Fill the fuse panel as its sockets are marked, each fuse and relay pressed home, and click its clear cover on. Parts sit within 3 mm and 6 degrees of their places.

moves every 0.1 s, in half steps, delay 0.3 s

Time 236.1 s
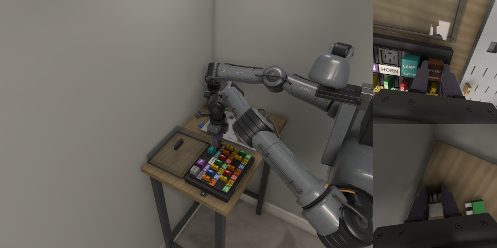C540 R526737575494596528600506499027e589662510 L526725481500600500556500583027e545640408

hold
L500500500500500500510
L500500500500500500509
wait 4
R500498500 L500498500
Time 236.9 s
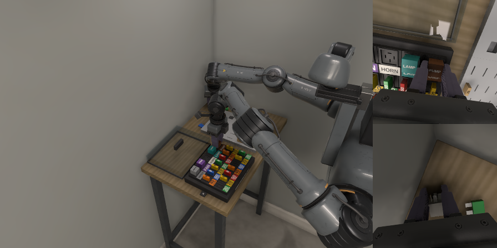C540 R526737575494596528600506499027e589662510 L526725481500600500556500583036e545640408

R500490500 L500490500
R499482498 L500478500
R498470488496500501500 L495466497506496500500
R495460472494500500500 L488458496516492499500
R490464444487502500500 L477460489530484494500
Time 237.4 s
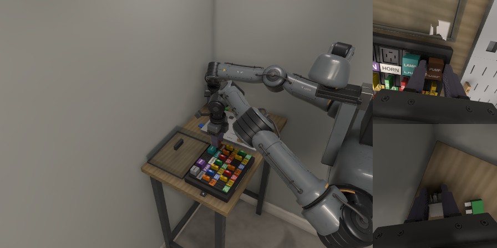C540 R526736575494596528600506499027e589662510 L526723481500600500556500583036e545639408

R485476416481502500500 L470466485543476490500e400488375
R485482398477502501500 L465468482553470487500e394510352
R482480384475502500500 L462466481561468480500e398540338
R482478375471502501500e508466497 L460462482563468475500e414560335
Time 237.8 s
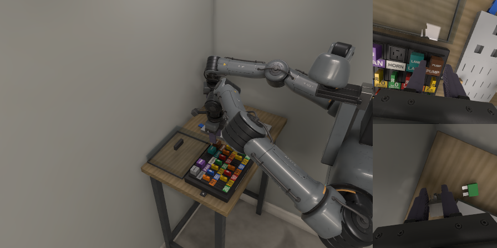C540 R524728567494597522600507497027e590656510 L523715480502599517548484586036e536634397

R479478366469502502500e509462495 L460462480561470474500e438572350
R480476363468504500500e505464490 L465466482553476474500e462572378
R479478361468504498500e499472485 L477480489534486482500
R477476360468502498500e500478487 L488490496516494492500
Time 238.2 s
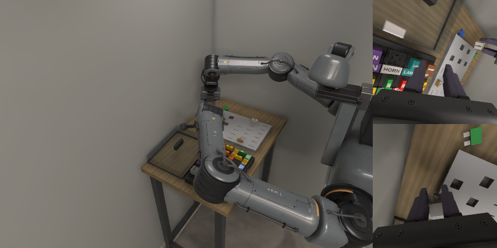C540 R520723540493600503600507495027e593649511 L514706476507580559522441578036e515641364

R477474360468502500500e497490492 L496496499
R479474366468504500500e494498494 L500500500
R482478382472502499500e493498492
R485482404477502499500e494500494
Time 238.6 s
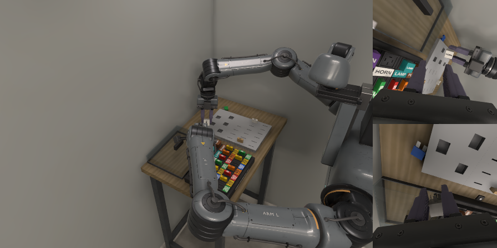C540 R516719514493598483600505491027e594642509 L510702474508565576507424564036e510651346

R489490442485502499500
R496496476
R497498492498500501500
hold
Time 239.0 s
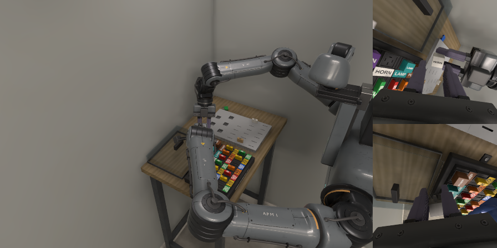C540 R512714488493593464599503489027e592641507 L510702473508564576507424564036e510652345

hold
L502504506
L503510514
L504518524
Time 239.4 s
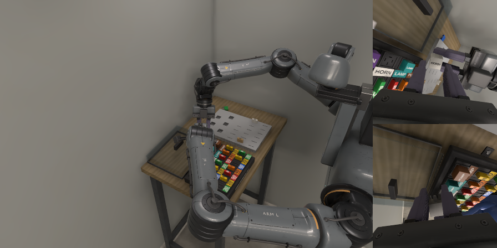C540 R511713484493592461599502488027e592642507 L510702474508565576507424564036e510652345

L503522528e497508530
L502518525e498506526
L499512515502500499500e499504517
R502502499 L502508506
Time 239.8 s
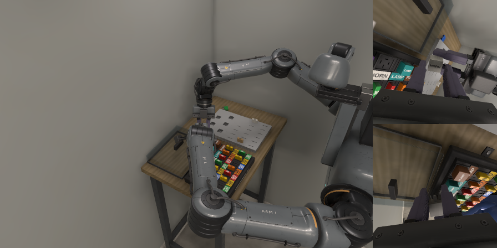C540 R511713485493592461599502488027e592642507 L510705477508565576507424564036e509653349

hold
hold
L498500501500500500464
hold
